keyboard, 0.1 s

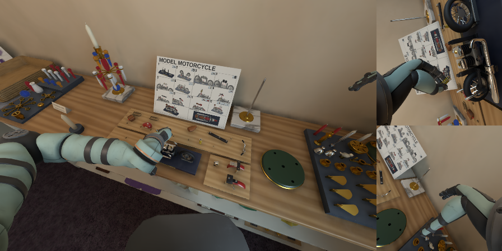R 444 215 253, -1 100 0, -3 0 100, 81, tips 13 -10 103, 18 89 104, 3 90 105. L -119 453 321, -50 63 60, -79 -3 -62, 6, tips 13 -30 105, 20 -49 106, 6 -49 105. Base. Head -2 44. Camera 1363, 0 78 63, 100 0 0

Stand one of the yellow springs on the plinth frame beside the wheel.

L> a6 s3 i4 e6 j2 x6
